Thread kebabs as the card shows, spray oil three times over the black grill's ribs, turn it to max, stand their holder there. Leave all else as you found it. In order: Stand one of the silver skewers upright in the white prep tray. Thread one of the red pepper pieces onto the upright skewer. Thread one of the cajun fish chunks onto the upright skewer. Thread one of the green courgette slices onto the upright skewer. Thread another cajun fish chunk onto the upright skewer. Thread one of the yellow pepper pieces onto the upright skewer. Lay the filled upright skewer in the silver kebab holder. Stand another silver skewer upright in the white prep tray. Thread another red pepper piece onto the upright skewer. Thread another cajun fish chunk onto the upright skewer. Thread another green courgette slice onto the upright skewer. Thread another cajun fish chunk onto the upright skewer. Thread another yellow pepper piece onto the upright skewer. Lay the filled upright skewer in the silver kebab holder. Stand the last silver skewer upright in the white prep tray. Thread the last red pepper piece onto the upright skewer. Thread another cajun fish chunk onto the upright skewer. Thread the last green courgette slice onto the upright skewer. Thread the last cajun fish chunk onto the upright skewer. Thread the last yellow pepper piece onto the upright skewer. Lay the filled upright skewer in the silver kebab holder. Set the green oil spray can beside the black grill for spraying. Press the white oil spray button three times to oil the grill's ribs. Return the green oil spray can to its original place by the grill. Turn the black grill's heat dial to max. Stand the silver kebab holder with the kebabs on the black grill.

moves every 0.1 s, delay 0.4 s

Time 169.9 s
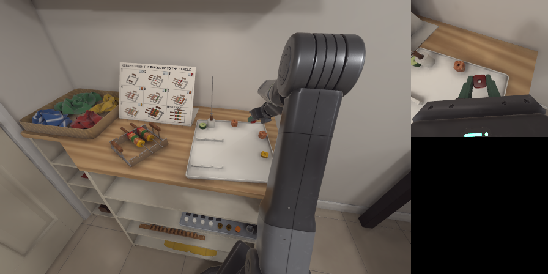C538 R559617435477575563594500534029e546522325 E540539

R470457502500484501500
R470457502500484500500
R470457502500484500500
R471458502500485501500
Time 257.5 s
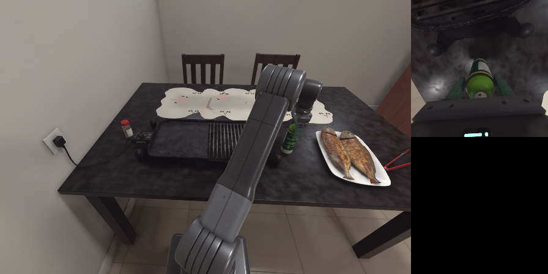C540 R608637420500600500515500599074e548547356 E502540

R499473499
R499467499
R499468499
R499474499
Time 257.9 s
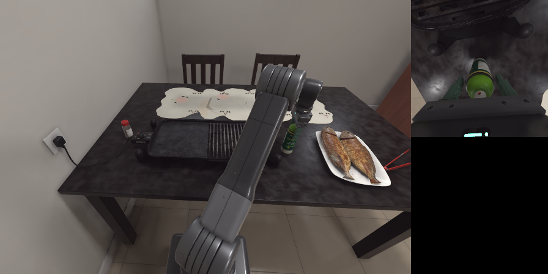C540 R608635420500600500515500599074e548547356 E502540

R499481499
R499487499
R499493499
hold
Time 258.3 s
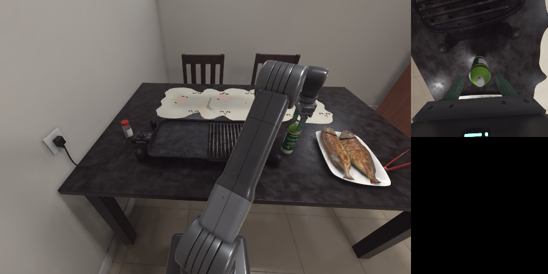C540 R609623420500600500515500599074e546543354 E502540

hold
R499499499500500500460
R499499499500500500460
R499499499500500500460
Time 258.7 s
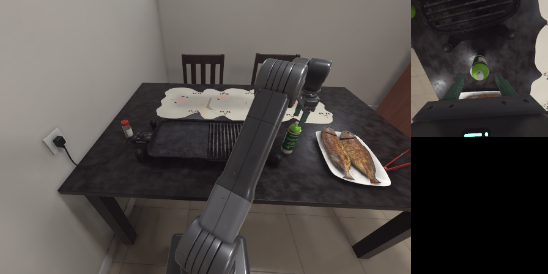C540 R609617420500600500515500599074e546542353 E502540

R499499499500500500460
R499499499500500500463
hold
hold
hold
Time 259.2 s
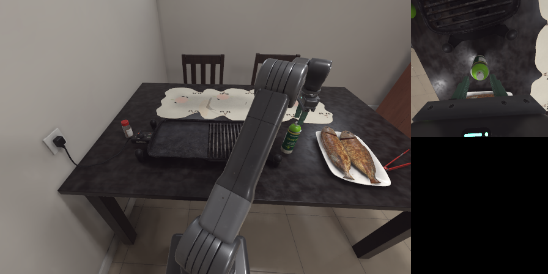C540 R608617420500600500515500599037e546542353 E502540

hold
hold
hold
hold
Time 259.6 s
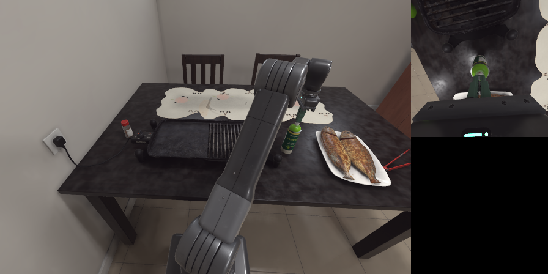C540 R609617420500600500515500599000e546543353 E502540

hold
hold
R499498499
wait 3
R499500499
R499502499
R499504499
R499505499
R499505499
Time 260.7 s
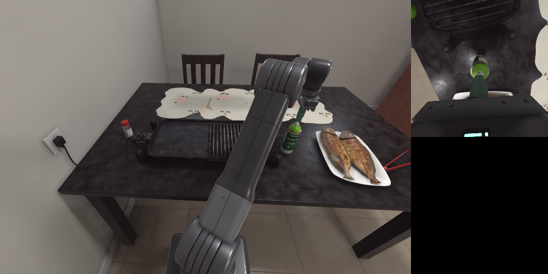C540 R609617420500600500515500599000e546543353 E502540

R499505499
R499504499
R499507499
R499499499
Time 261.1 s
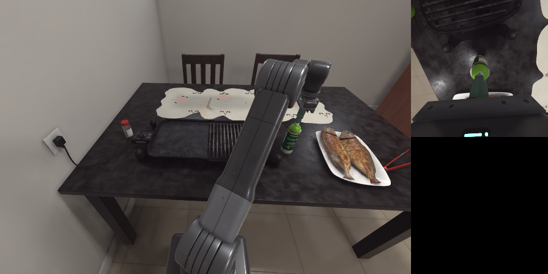C540 R609619420500600500515500599000e546543353 E502540

hold
hold
hold
hold
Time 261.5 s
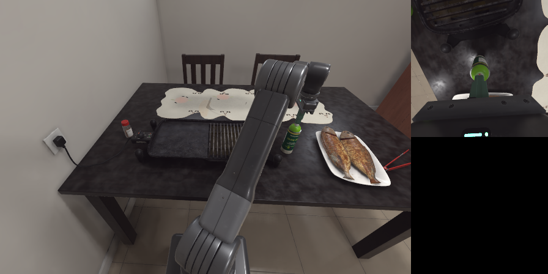C540 R609620420500600500515500599000e546543354 E502540

hold
R499497499
R498496499
R498499499
R499504499
R499507499
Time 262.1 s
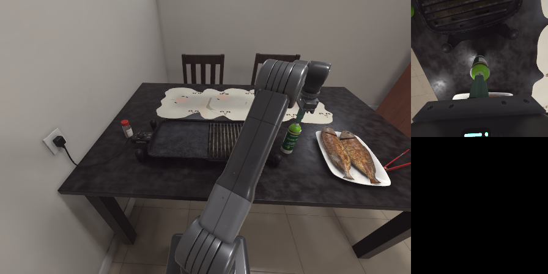C540 R609619420500600500515500599000e546543353 E502540

R499509499
hold
R499505499
R499499499
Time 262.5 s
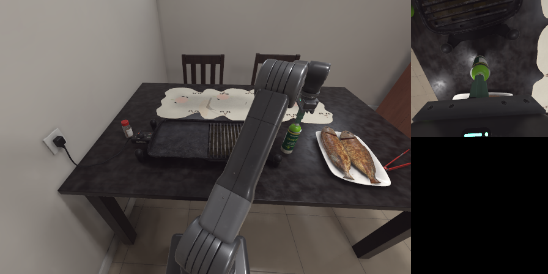C540 R608620420500600500515500599000e546543353 E502540

R499494499
R499498499
R499502499
R499506499
R499509499
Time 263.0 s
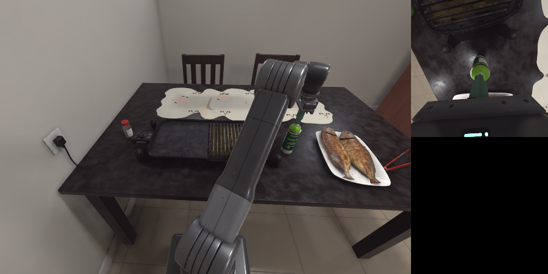C540 R608619420500600500515500599000e546543354 E502540

R499508499
R499505499
R499499499
R499493499
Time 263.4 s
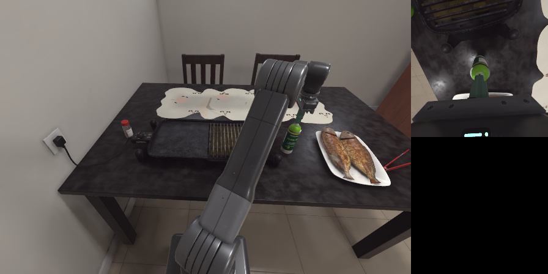C540 R609620420500600500515500599000e546543354 E502540

R499491499
R499489499500500500540
R498493498500500500540
R499497499501500500540
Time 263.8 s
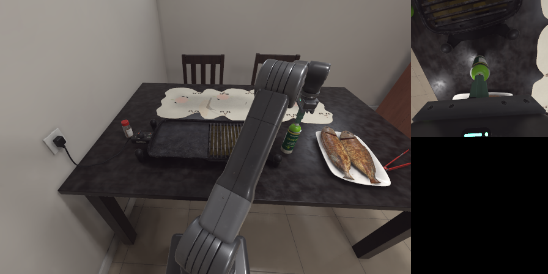C540 R608619420500600500515500599000e546543354 E502540

R499499499501500500540
R499499499500500500540
R499499499500500500540
hold
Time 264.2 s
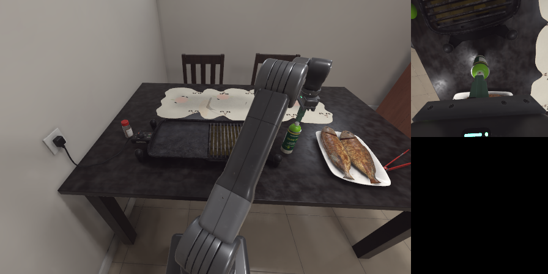C540 R608617420500600500515500599006e546542353 E502540

hold
hold
hold
R500508500
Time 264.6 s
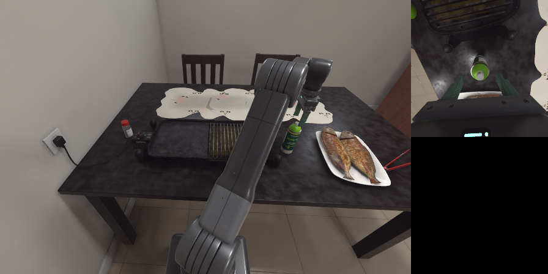C540 R608617420499600500515500599078e546542353 E502540

R502517500
R502527500
R501533499
R500532499
R500526499500500499500
R499518499
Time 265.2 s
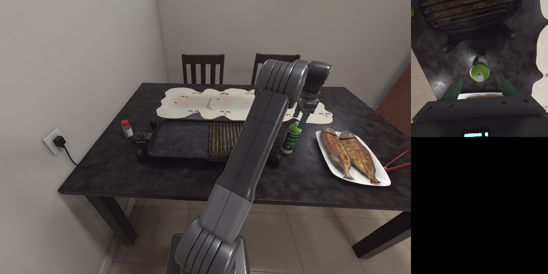C540 R609620420499600500515500599078e547543354 E502540

R499511499
R499505499
hold
hold
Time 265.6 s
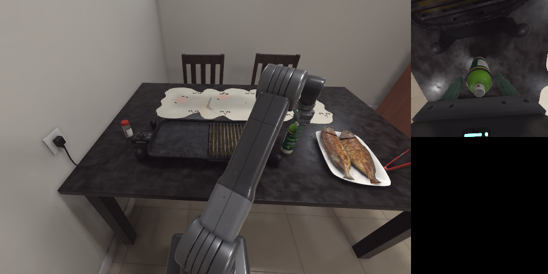C540 R610634420500600500515500599078e548547356 E502540

R499498499500500500460
R499499499500500500460
R499499499500500500460
hold
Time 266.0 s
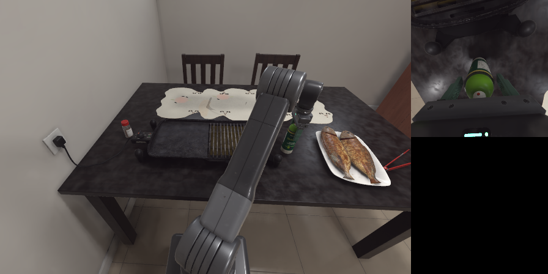C540 R609638420500600500515500599078e549548357 E502540

R499499499500500500460
R499499499500500500460
R499499499500500500490
R499499499500500500490
R499499499500500500490
hold
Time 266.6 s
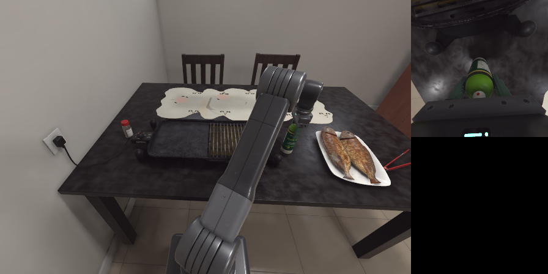C540 R609638420500600500515500599058e549548357 E502540

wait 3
R499488499
R499476499
R499462499
R498453498
R495450491501499500500
R492453482501498500500
R486468468500497500500
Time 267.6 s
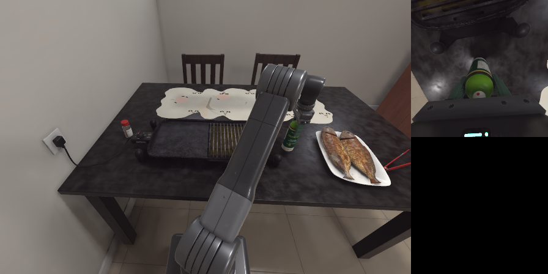C540 R609631420500600500515501599058e548547356 E502540

R481484457500496500500
R479493452500496500500
R478496451499496500500
R478498451499496500500
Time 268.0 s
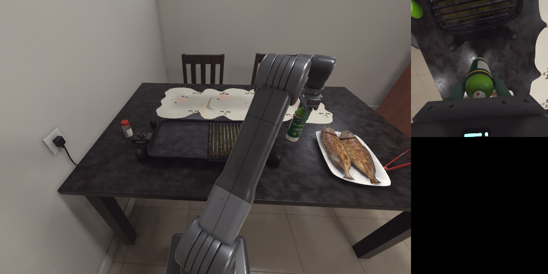C540 R607611414500600501513499599058e544539349 E502540

R478498451500496500500
R478499451500496500500
R479503452500496500500
R482516459499496500500
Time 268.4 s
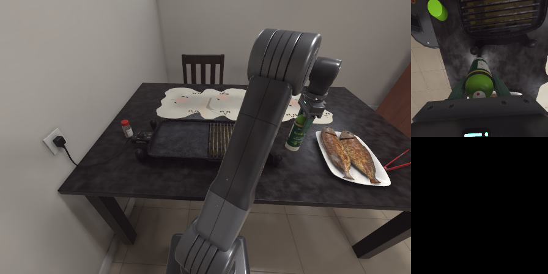C540 R598609394500600500507500600058e536524333 E502540

R486530469499497500500
R492539483
R497541494
R499536499
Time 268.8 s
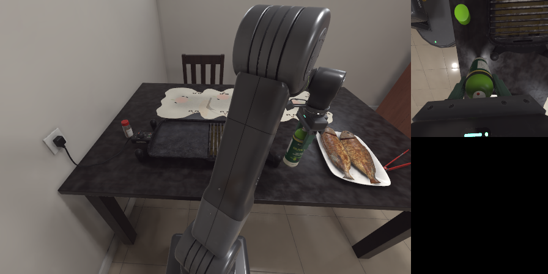C540 R589611373500600501501499600058e526515318 E502540

R499527500
R499517499
R498511499
R499507500
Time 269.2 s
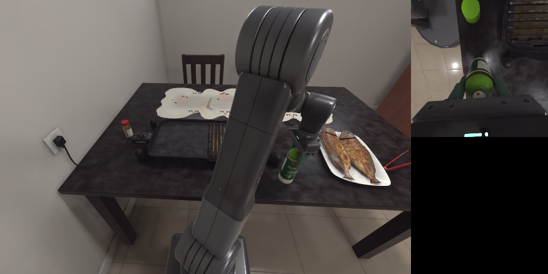C540 R587628366500600500499500600058e527515318 E502540

R499505500
R499503499
R499500499
hold
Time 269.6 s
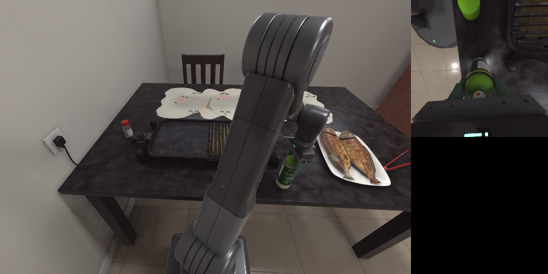C540 R586636366500600500499500600058e531518322 E502540

hold
R499499499500500500518
hold
hold
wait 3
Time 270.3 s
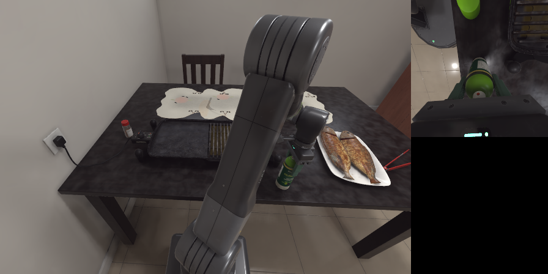C540 R587638366500600500499500600058e532518323 E502540

R499496500
R499489500
R499479499
R499470499
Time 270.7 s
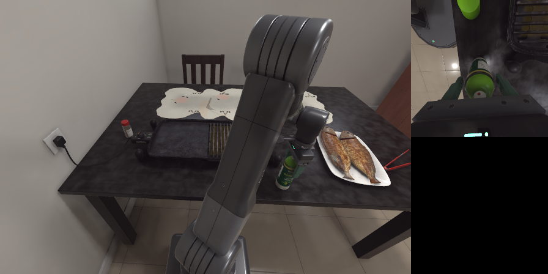C540 R586638366500600500499500600076e532518323 E502540

R499463499
R499459499
R494468501500496500472
R485486505500490500500
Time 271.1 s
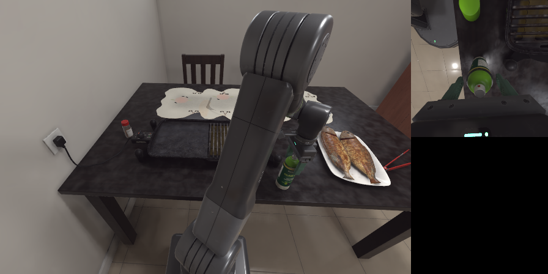C540 R586631366500600500499500600076e530517321 E502540

R473498510500483500500
R461502513500475500500
R453502516500470500500
R451502517500469500500
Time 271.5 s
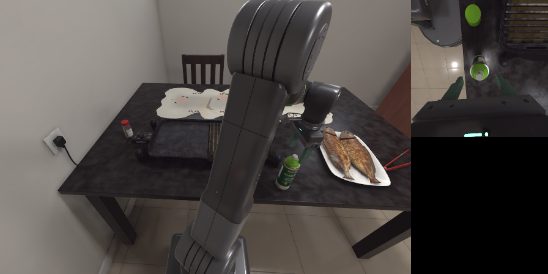C540 R585617367500600500494500600076e524513314 E502540

R450502517500468501500
R450502517500467501500
R450502517500467500500
R450503518500468500500
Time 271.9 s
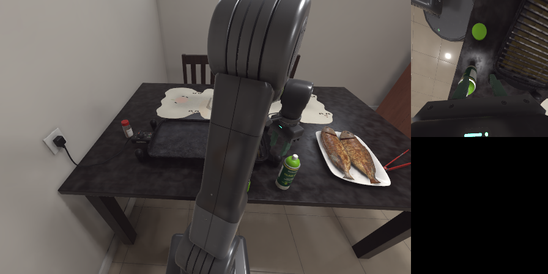C540 R567617373501600500456500590048e517512312 E502540

R450503518500468501500
R450502518500468501500
R450502517501467501500
R450503518501467501500
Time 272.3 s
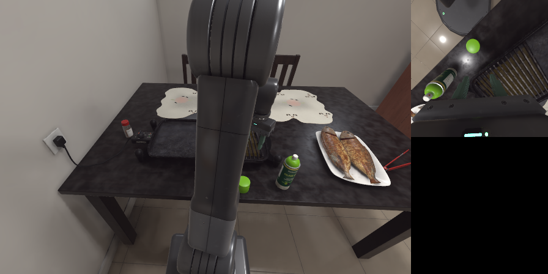C540 R545618381501600500418501557048e510511311 E502540

R451503518500468501500
R451502518500468500500
R450502517500467500500
R450502518500467501500
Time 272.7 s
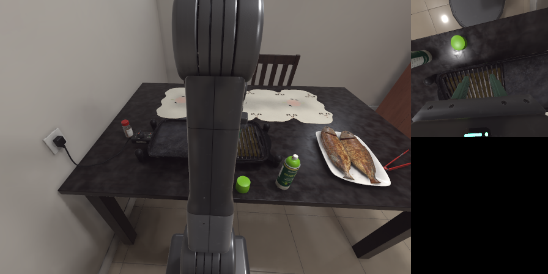C540 R523620389501600500401500510048e505511313 E502540

R451502518500468501500
R451503518500468501500
R450503518500468501500
R451502517501468501500
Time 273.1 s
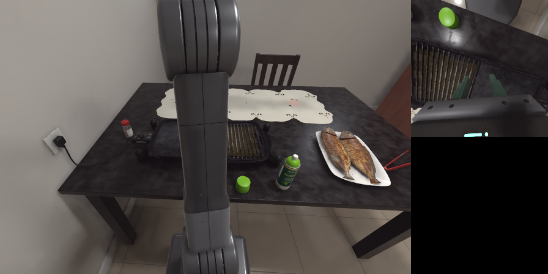C540 R501621397501600500408501461048e498512318 E502540

R451502517501467501500
R451502517500467500500
R451502517500468500500
R451502517500468501500
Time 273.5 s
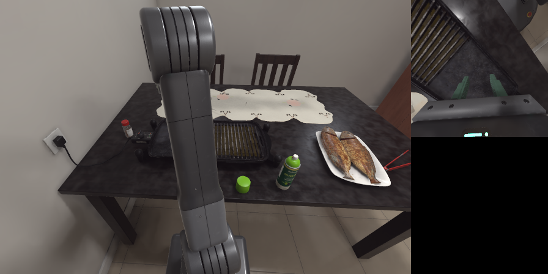C540 R479622405501600499438500422048e490516325 E502540

R452502517500468501500
R452502517501468501500
R451502517501468501500
R451502517500468500500
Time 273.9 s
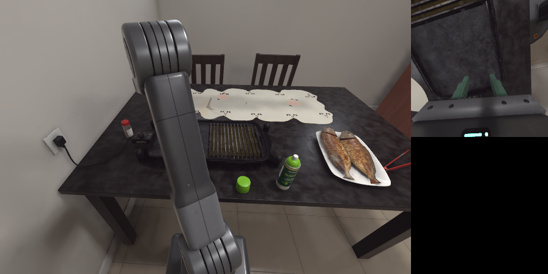C540 R457623413501600500484500401048e480521333 E502540

R452502516500468500500
R454502516500469501500
R461505513500473501500
R472511510501480501500
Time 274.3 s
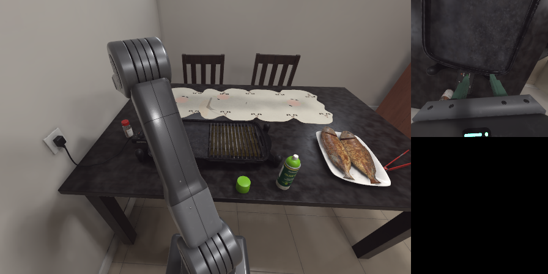C540 R435625421501600500533500406048e469529340 E502540

R484513506501489501500
R494512501500496500500
R500509499500499500500
hold
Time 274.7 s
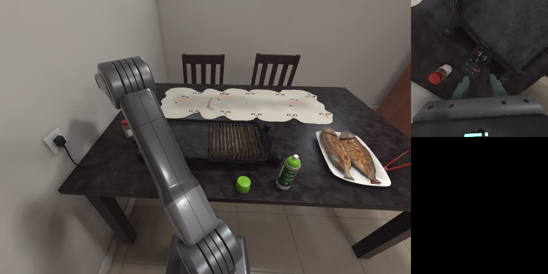C540 R416627427501600500570499429048e457540348 E502540

hold
hold
hold
hold
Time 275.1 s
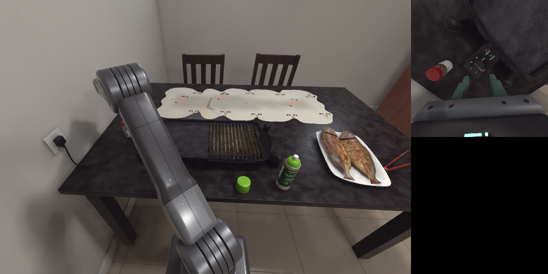C540 R413632428501600500575499434048e454544350 E502540

hold
hold
R502499499
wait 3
R504507502
R506516505
R506522505
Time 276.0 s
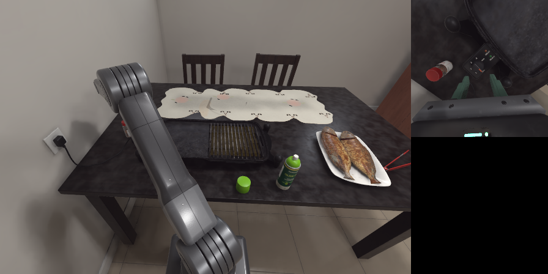C540 R414632428500600500575500434048e454544350 E502540

R504522503
R503519501
R502514500
R501511499
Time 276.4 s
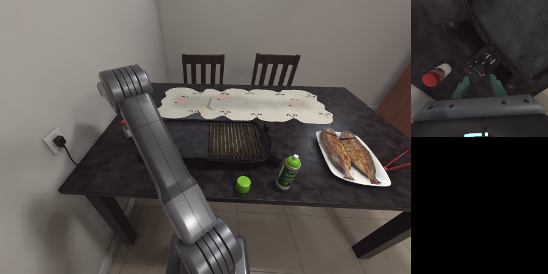C540 R415637430501600500575499434048e454546352 E502540

R501509499501500500460
R501505499500500500460
R501501499500500500460
R501499499500500500460
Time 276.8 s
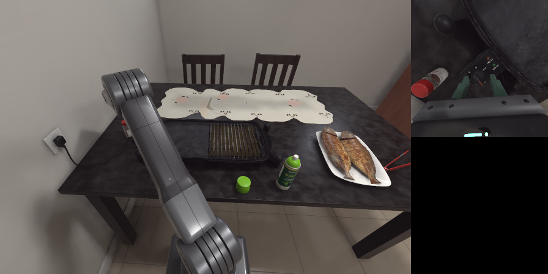C540 R416645431500600500575500434048e453549354 E502540

hold
hold
R503499497500502500500
R503499497500514500500
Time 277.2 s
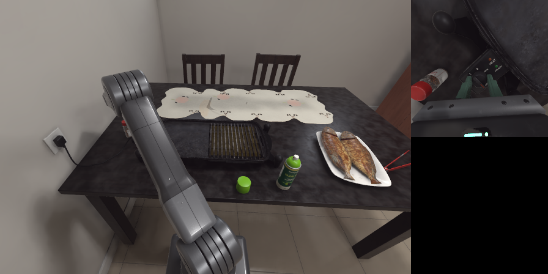C540 R415647431500600501575500434034e452550355 E502540

R503499498499528500500
R503500498499541500500
R503500498499550499500
R503500498499554499500
R503500498499555500500
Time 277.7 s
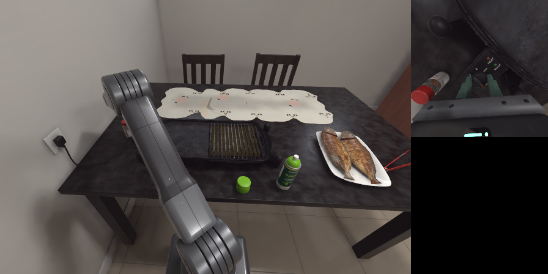C540 R415647431500600501564501424034e452549354 E502540

R503500498499555500500
R503500498499555500500
R503500498499555499500
R503500498499555499500
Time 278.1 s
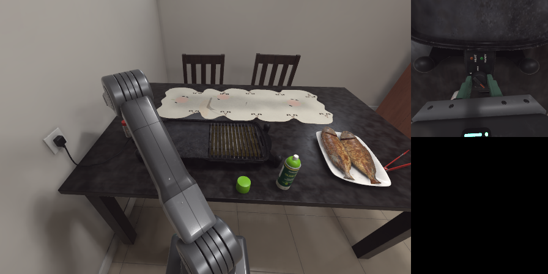C540 R415647431500600501495501400034e452550355 E502540

R503500498500555500500
R503500499500555500500
R504500499499555500500
R504500499499555500500
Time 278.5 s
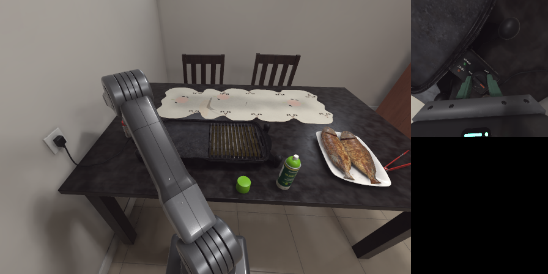C540 R415647431500600501422500437034e452550355 E502540

R504500499500556500500
R504500499500556500500
R504500499500555500500
R504500498500555500500
